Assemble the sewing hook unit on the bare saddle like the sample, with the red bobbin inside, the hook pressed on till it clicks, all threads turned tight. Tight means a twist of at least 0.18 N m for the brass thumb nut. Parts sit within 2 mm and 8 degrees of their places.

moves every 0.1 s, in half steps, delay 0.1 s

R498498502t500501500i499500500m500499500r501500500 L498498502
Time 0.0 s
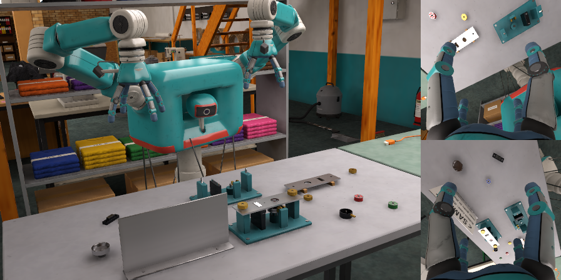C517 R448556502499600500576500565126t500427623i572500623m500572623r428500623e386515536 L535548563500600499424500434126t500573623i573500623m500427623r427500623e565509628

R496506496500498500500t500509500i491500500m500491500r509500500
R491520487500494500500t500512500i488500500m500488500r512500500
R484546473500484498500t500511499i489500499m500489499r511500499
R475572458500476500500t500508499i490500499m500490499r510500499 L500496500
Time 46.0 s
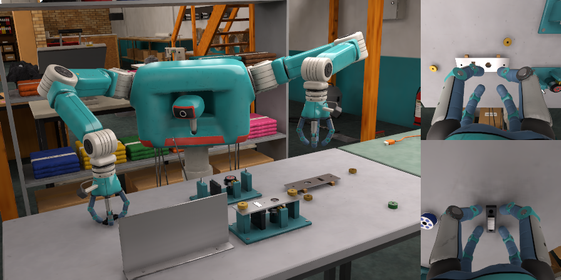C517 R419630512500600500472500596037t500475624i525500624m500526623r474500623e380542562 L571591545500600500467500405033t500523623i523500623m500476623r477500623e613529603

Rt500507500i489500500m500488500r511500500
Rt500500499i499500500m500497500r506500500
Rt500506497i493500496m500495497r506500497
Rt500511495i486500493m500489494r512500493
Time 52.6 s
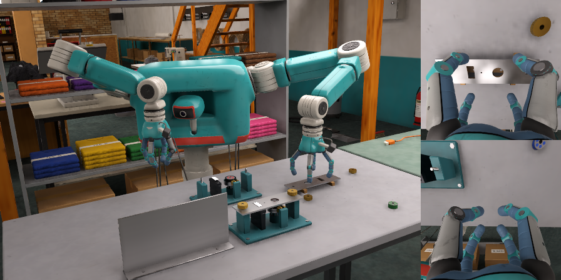C517 R450600539500600500405500532034t500476623i524500623m500524623r476500623e386524565 L571621557500600500468500405091t500552623i552500623m500448623r448500623e616537605

R375482504e401490556
R375482504e407496563
R375482504e412504567
R375482502e420504572
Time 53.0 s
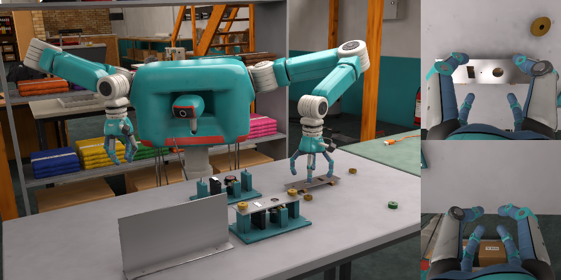C517 R419596540500600500405500532034t500476623i524500623m500524623r476500623e359522581 L571621557500600500468500405091t500552623i552500623m500448623r448500623e616537605

R379484503
R387484503
R401486504 L500498502
R430488502
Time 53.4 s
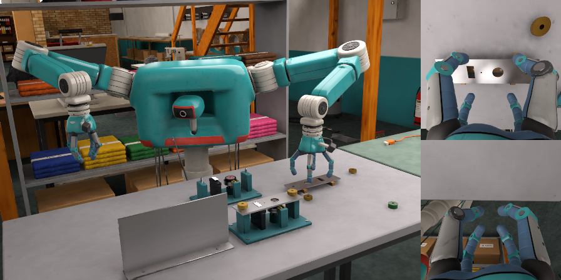C517 R396594541500600500405500532034t500476623i524500623m500524623r476500623e349524592 L571621557500600500468500405091t500552623i552500623m500448623r448500623e616537605

R460492501
R484496501
R496496502498500500500
hold
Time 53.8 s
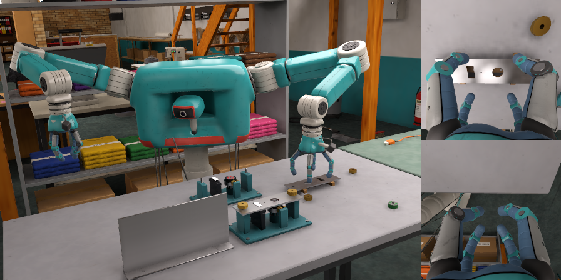C517 R386592541500600501405500532034t500476623i524500623m500524623r476500623e344525598 L571621557500600500468500405091t500552623i552500623m500448623r448500623e616537605

hold
R502498500 L500506502
R502498500 L502518500
L502524500
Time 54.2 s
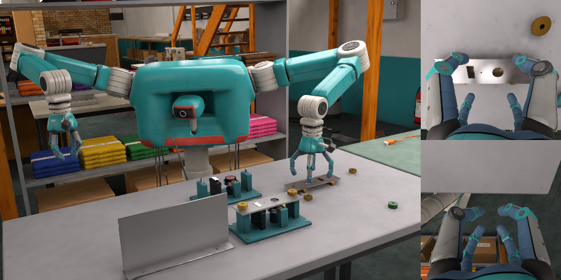C517 R386592541500600500405500532034t500476623i524500623m500524623r476500623e344525599 L571622557500600500468500405091t500552623i552500623m500448623r448500623e616538604

L500524502
L500518502
L500512502
L500506502
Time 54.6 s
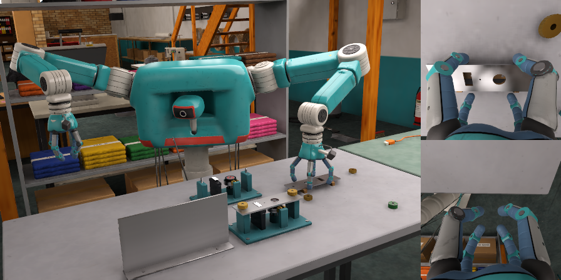C517 R386592541500600500405500532034t500476623i524500623m500524623r476500623e344525598 L571627557500600500468500405091t500552623i552500623m500448623r448500623e616540603

hold
hold
hold
Lt500490500i492500500m500509500r508500500
Lt500487500i489500500m500512500r512500500
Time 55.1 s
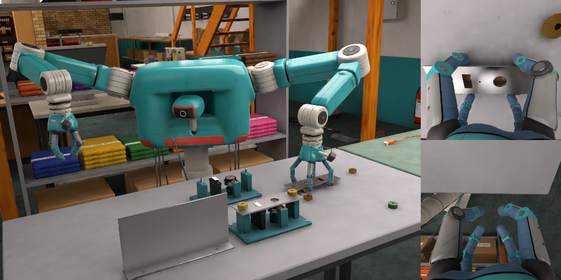C517 R386592541500600500405500532034t500476623i524500623m500524623r476500623e344525598 L571628557500600500468500405090t500552623i552500623m500448623r448500623e616540602

Li489500500r511500500
Lt500499500i496500500m500505500r505500500
Lt500492499i487500498m500515498r514500498
Lt500484497i477500495m500525495r524500495
L500496500i476500495m500525495r524500495
L500492500
L500486500t500485497
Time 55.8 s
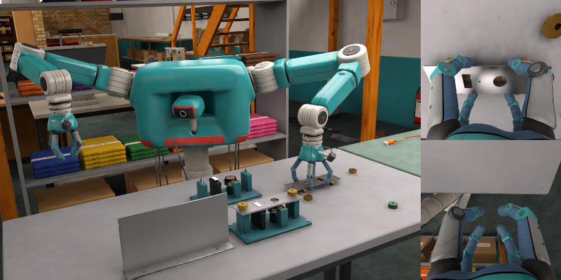C517 R386592541500600500405500532034t500476623i524500623m500524623r476500623e344525598 L571628557500600500468500405073t500544623i544500623m500457623r456500623e616540602

L500480502
L498476502500506500500
L498472502500518500500
L492462499500536500500
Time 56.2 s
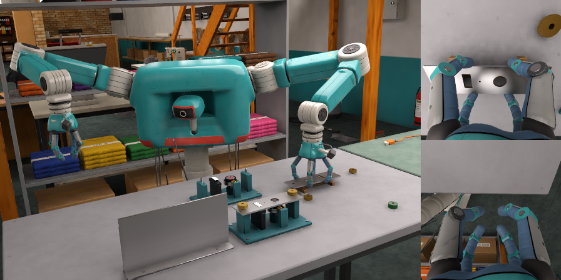C517 R386592541500600500405500532034t500476623i524500623m500524623r476500623e344525598 L571625557500600500466500406073t500543623i544500623m500457623r456500623e616539603

L482452497500558500500
L460448493500578502500
L437452489500592502500e477486462
L419460484500602500500e466484443
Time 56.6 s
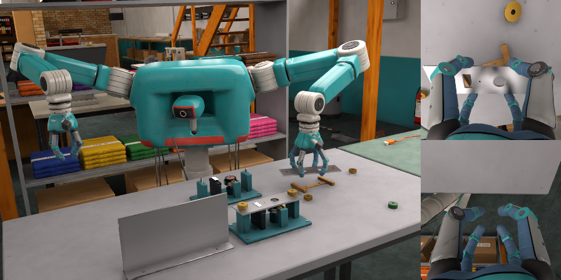C517 R386592541500600500405500532034t500476623i524500623m500524623r476500623e344525598 L567616556500600500431500427073t500543623i544500623m500457623r456500623e615537603

L413470483500604500500
L411476483500604500500
L411478483500604502500
L409480483500602502500e443500435
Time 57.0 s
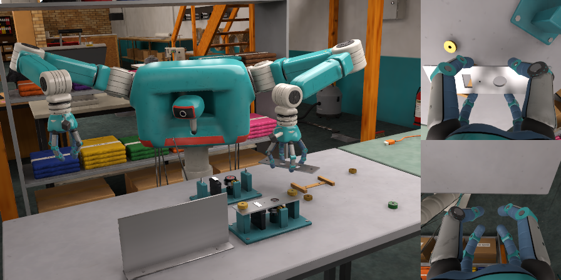C517 R386592541500600500405500532034t500476623i524500623m500524623r476500623e344525598 L548610552500600500400500497073t500543623i544500623m500457623r456500623e607535589

L409480483500602502500e435498437
L409480483500604502500e436500443
L411480483500604502500e432504446
L411482483498604502500i478501495r523501495e428506450
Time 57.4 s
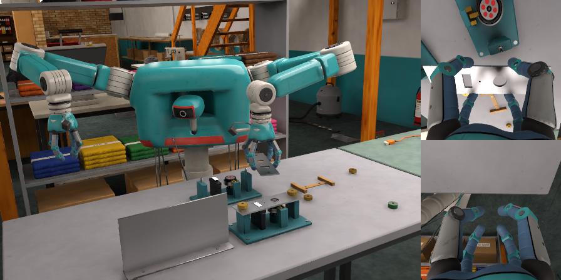C517 R386592541500600500405500532034t500476623i524500623m500524623r476500623e344525598 L529606548500600501427499568073t500543623i544500623m500457623r456500623e593535575

L411484483498604502500i478501495r523501495e425510454
L417492485500598500500i478501495r523501495e429512460
L431504489500586500500i478501495r523501495e438514469
L452512492498568502500i478501495r523501495
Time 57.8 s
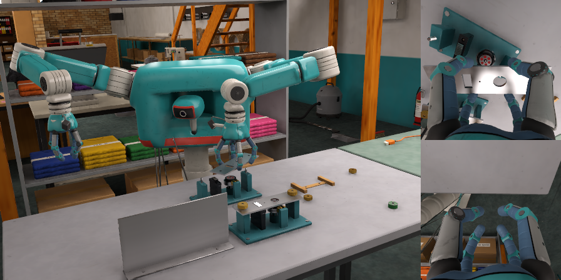C517 R386592541500600500405500532034t500476623i524500623m500524623r476500623e344525598 L510604544500600501495499600073t500543623i544500623m500457623r456500623e577537565

L476518496498546502500i478501495r523501495
L494514502500524500500i478502495r523502495
L500506502500510500500i478502495r523502495
Li478502495r523502495
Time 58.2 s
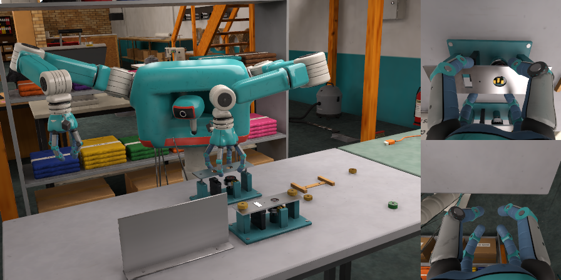C517 R386592541500600500405500532034t500476623i524500623m500524623r476500623e344525598 L503608543500600500531500595073t500543623i544500623m500457623r456500623e571541562

Li478502495r523502495
Li478502495r523502495
L502496504500498500500i478502495r523502495
L504500504i478502495r523502495
L504504504500498500500i478502495r523502495
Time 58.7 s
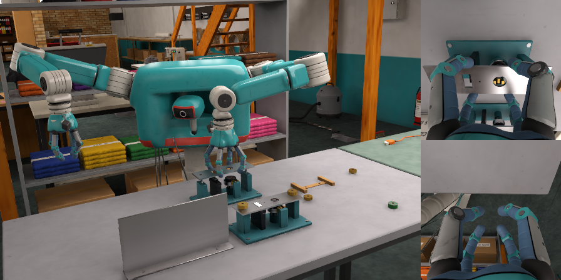C517 R386592541500600500405500532034t500476623i524500623m500524623r476500623e344525598 L503609543500600500532500595073t500543623i544500623m500457623r456500623e571541562

L502502504i478502495r523502495
L500500504i478502495r523502495
L500500502i478502495r523502495
L500502502i478502495r523502495
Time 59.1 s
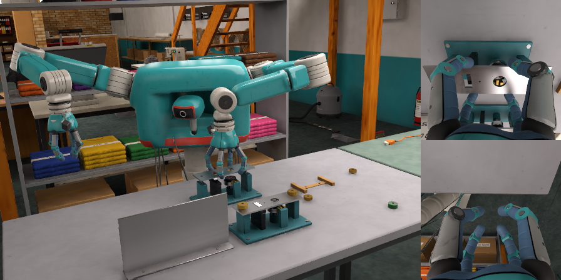C517 R386592541500600500405500532034t500476623i524500623m500524623r476500623e344525598 L503610543500600500531500595073t500543623i544500623m500457623r456500623e572542562

L500502502i478502495r523502495
L500502502i478502495r523502495
L500504502i478502495r523502495
L500506502i478502495r523502495
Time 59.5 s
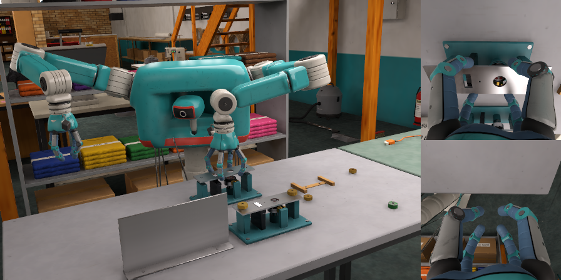C517 R386592541500600500405500532034t500476623i524500623m500524623r476500623e344525598 L503611543500600500531500595073t500543623i544500623m500457623r456500623e571543562

L500508502i478503495r523503495
L500506502i478503495r523503495
L500504502i478503495r523503495
L500502502i478503495r523503495
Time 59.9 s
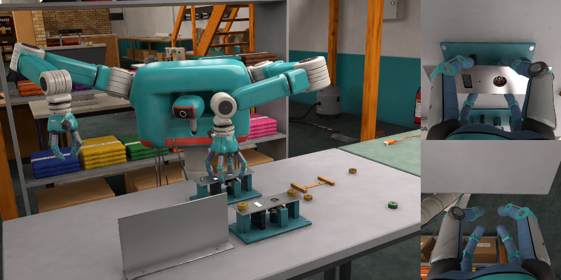C517 R386592541500600500405500532034t500476623i524500623m500524623r476500623e344525598 L503614543500600500531500595073t500543623i544500623m500457623r456500623e571544562

Li478503495r523503495
Li478503495r523503495
Li478503495r523503495
Li478503495r523503495
Lt500492499i489502499m500512498r512502499
Lt500501500i500500501m500501500r501500500
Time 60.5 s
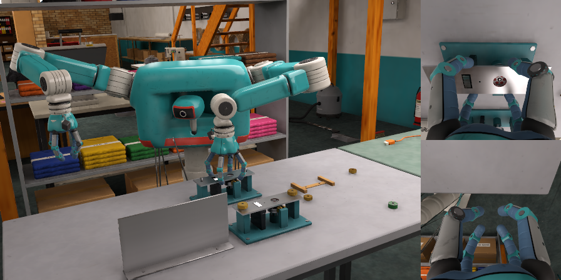C517 R386592541500600500405500532034t500476623i524500623m500524623r476500623e344525598 L503614543500600500531500595073t500543623i544500623m500457623r456500623e571544562

Lt500501500i501500500m500499500r499500500
Lt500502500i502500500m500498500r498500500
Lt500503500i503500499m500497500r497500500
Lt500508500i507500500m500492500r493500500
Lt500508500i508500500m500492500r492500500
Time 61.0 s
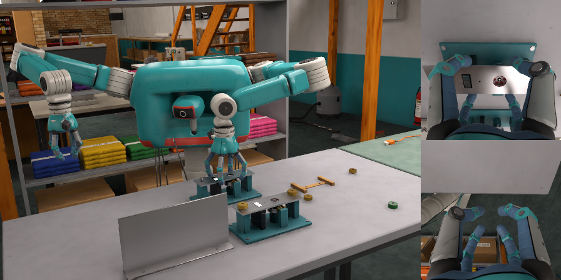C517 R386592541500600500405500532034t500476623i524500623m500524623r476500623e344525598 L503614543500600500531500595084t500549623i549500623m500452623r451500623e571544562

Lt500504500i505500500m500495500r495500500
Li501500500
hold
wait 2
L500488500500494500500
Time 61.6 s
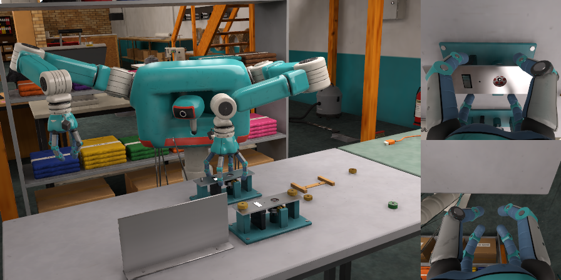C517 R386592541500600500405500532034t500476623i524500623m500524623r476500623e344525598 L503614543500600500531500595093t500553623i553500623m500447623r447500623e571544562

L500474500500482500500
L514458499500462500500
L537446495500438500500
L565452491500418500500
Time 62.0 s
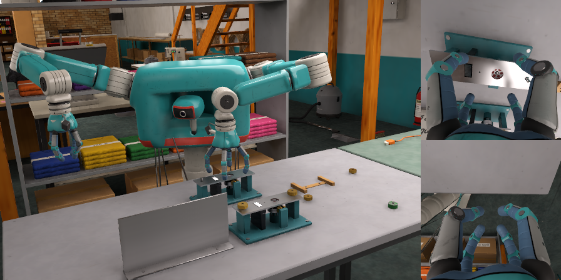C517 R386592541500600500405500532034t500476623i524500623m500524623r476500623e344525598 L505608543500600500511500599093t500553623i553500623m500447623r447500623e573542563

L589474485500402498500e567474537
L606498482500394498500e573484544
L608510480500390500500e571494546
L608516480500390500500
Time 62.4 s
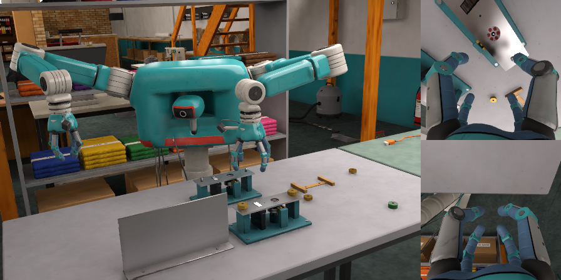C517 R386592541500600500405500532034t500476623i524500623m500524623r476500623e344525598 L525604539500600500441500580093t500553623i553500623m500447623r447500623e586536570

L608516480500390498500
L608522482500392498500
L606526480500390498500
L594536483500396498500e532510531
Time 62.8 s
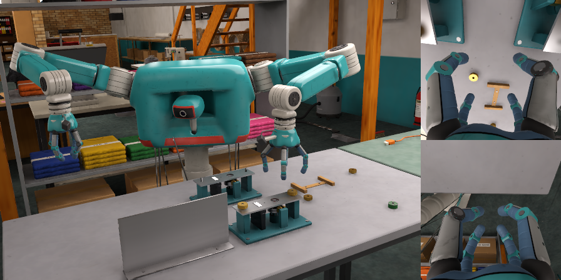C517 R386592541500600500405500532034t500476623i524500623m500524623r476500623e344525598 L549609534499600500401499510093t500553623i553500623m500447623r447500623e600537580

L575550488500408498500e521512520
L549552492498428498500
L520542498498454498500
L504526500500476500500
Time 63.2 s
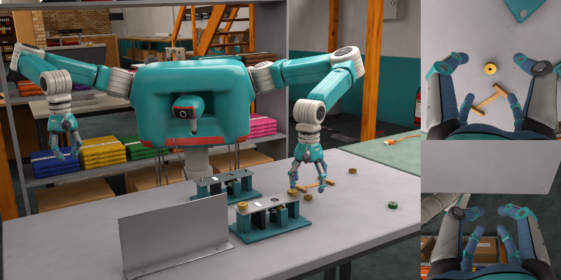C517 R386592541500600500405500532034t500476623i524500623m500524623r476500623e344525598 L563620532500600500413500450093t500553623i553500623m500447623r447500623e605540585

L500510502500490500500
hold
hold
hold
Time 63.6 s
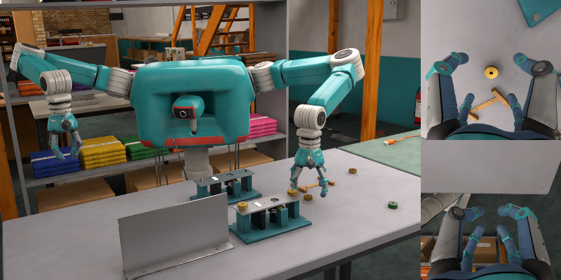C517 R386592541500600500405500532034t500476623i524500623m500524623r476500623e344525599 L563622532500600500417500444093t500553623i553500623m500447623r447500623e605542584

L496504500t500491500i492500500m500508500r508500500
L496514498t500487500i488500500m500512500r512500500
L498520500i488500500m500512500r512500500
L498522502i488500500m500512500r512500500
L500518502t500493500i488500500m500512500r512500500
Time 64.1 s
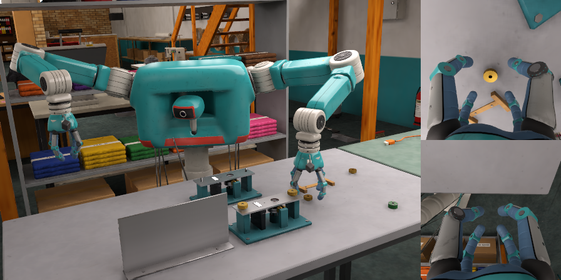C517 R386592541500600500405500532034t500476623i524500623m500524623r476500623e344525598 L563625531500600500417500444072t500542623i543500623m500457623r456500623e604544583

L500512502t500489500i489500500m500511500r512500500
Lt500496499i495500499m500504499r505500499
Lt500490497i487500496m500513496r513500496
Lt500499500i498500500m500502500r502500500
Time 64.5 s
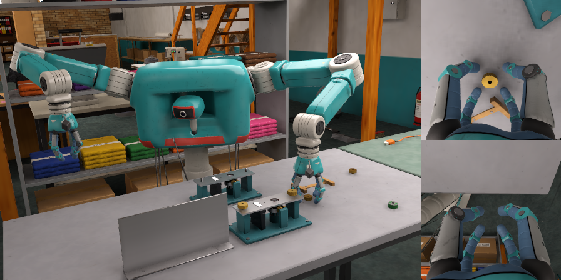C517 R386592541500600500405500532034t500476623i524500623m500524623r476500623e344525598 L563629531500600500417500444051t500533623i532500623m500468623r469500623e604545583

Lt500493499i490500498m500509498r510500498
Lt500499502i500500502m500500502r500500502
Lt500491501i491500501m500509501r508500501
Lt500490501i491500501m500509501r509500501
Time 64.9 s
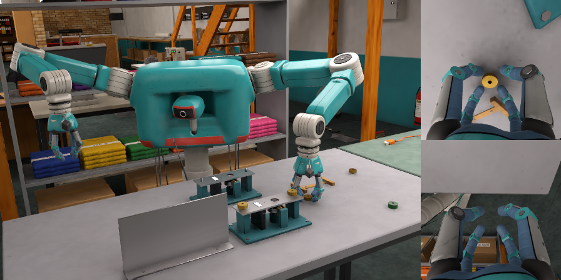C517 R386592541500600500405500532034t500476623i524500623m500524623r476500623e344525598 L563629531500600500417500444039t500527622i524500622m500475622r476500622e604545583

Lt500488500i488500500m500511500r511500500
Lt500492500i495500500m500505500r505500500
Lt500495500i500500499m500499500r500500499
Lt500495497i491500495m500509496r509500495
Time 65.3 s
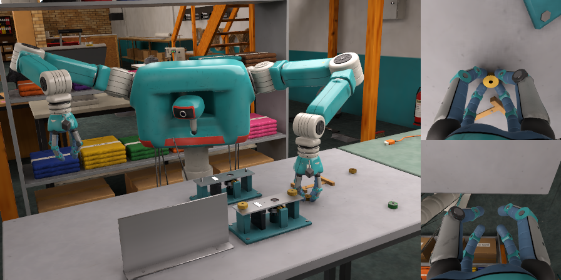C517 R386592541500600500405500532034t500476623i524500623m500524623r476500623e344525598 L563629531500600500417500444022t500517624i517500624m500482624r482500624e604545583

Lt500490494i482500491m500518491r517500491
L500496500500498500500t500486491i477500487m500524486r523500487
L494482502500488500500m500522487r522500488
L482464503498476500500t500487493
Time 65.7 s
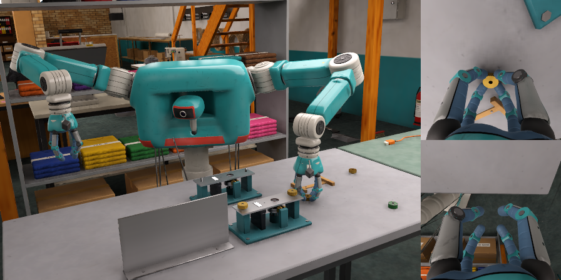C517 R386592541500600500405500532034t500476623i524500623m500524623r476500623e344525598 L563629531500600500418500443019t500516623i516500623m500483623r483500623e604545583

L452454502498452500500m500521488
L419450504500430500500
L399454504500414500500
L389460505500402498500e440476453
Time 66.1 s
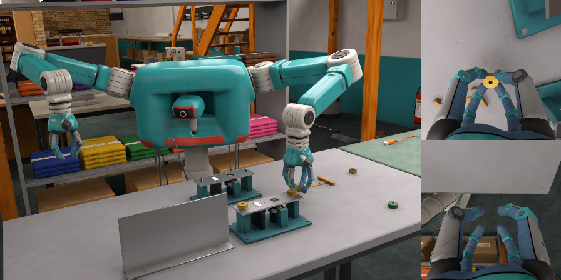C517 R386592541500600500405500532034t500476623i524500623m500524623r476500623e344525598 L553620531500600500441500419019t500516623i516500623m500483623r484500622e600542580

L385462507500396500500e428474450
L383462507500394500500e421474454
L381462505500392500500
L381462505500392500500
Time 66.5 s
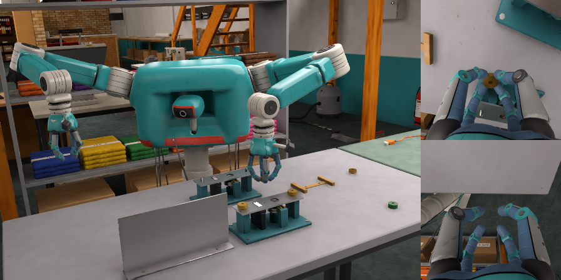C517 R386592541500600500405500532034t500476623i524500623m500524623r476500623e344525598 L528612533500600500513500401019t500516623i516500623m500483623r484500622e585536570

L381462507500392500500
L383466507500394500500
L387474505500402500500i478499488r521499489
L395484506500416500500
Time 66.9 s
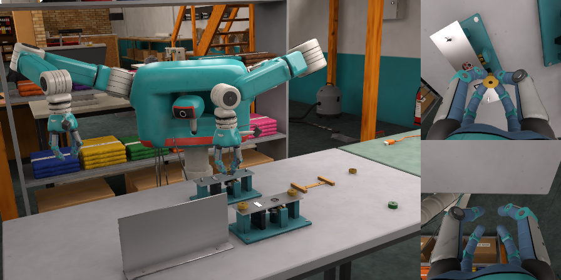C517 R386592541500600500405500532034t500476623i524500623m500524623r476500623e344525598 L502605534500600500580500440019t500516623i516500623m500483623r484500622e565531563

L429504504500438500500
L466520503500460500500
L490518501500482500500
Li479499488m500522488r521499489
